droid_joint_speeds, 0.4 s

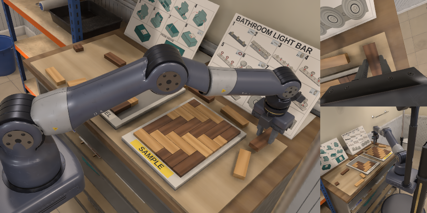R joints 33 73 22 4 78 -29, 657 -365 58, 14 -1 -99, -7 -100 0, 34. Torso joints 526. Base. Camera -104 -591 741, 56 51 -65, 72 -69 8

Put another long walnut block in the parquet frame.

[-0.08, -0.53, 0.84, 0.03, -0.31, 0.05, 1.00, 0.000, 0.000, 0.000, 0.000]
